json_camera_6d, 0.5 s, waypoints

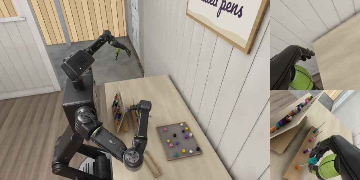R 28 182 1189, 4 78 62, -19 -60 77, 11, tips 15 34 124, 24 61 125, 6 60 125, -10 43 56, -22 41 51. L -101 -272 1470, 5 79 62, -95 22 -21, 96, tips 15 12 123, 21 -106 124, 4 -106 125, -13 -107 122, -28 -104 102. Base. Camera 1035, -5 -79 -62
{"right": {"position": [0.028, 0.182, 1.189], "rotation": [-0.981, 0.148, -0.124, -0.189, -0.604, 0.775], "gripper": 0.011, "thumb": [0.015, 0.034, 0.124], "index": [0.024, 0.061, 0.125], "middle": [0.006, 0.060, 0.125], "ring": [-0.010, 0.043, 0.056], "little": [-0.022, 0.041, 0.051]}, "left": {"position": [-0.101, -0.272, 1.470], "rotation": [0.296, 0.578, -0.760, -0.954, 0.218, -0.206], "gripper": 0.096, "thumb": [0.015, 0.012, 0.123], "index": [0.021, -0.106, 0.124], "middle": [0.004, -0.106, 0.125], "ring": [-0.013, -0.107, 0.122], "little": [-0.028, -0.104, 0.102]}, "base": [0.000, 0.000, 0.000]}

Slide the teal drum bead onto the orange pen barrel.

{"right": {"position": [0.029, 0.191, 1.197], "rotation": [-0.981, 0.147, -0.123, -0.188, -0.604, 0.775], "gripper": 0.000, "thumb": [0.016, 0.043, 0.122], "index": [0.024, 0.058, 0.124], "middle": [0.006, 0.054, 0.122], "ring": [-0.010, 0.043, 0.056], "little": [-0.021, 0.042, 0.052]}, "left": {"position": [-0.101, -0.272, 1.470], "rotation": [0.296, 0.579, -0.760, -0.954, 0.219, -0.206], "gripper": 0.096, "thumb": [0.015, 0.012, 0.123], "index": [0.021, -0.106, 0.124], "middle": [0.004, -0.106, 0.125], "ring": [-0.013, -0.107, 0.122], "little": [-0.028, -0.104, 0.102]}, "base": [0.000, 0.000, 0.000]}
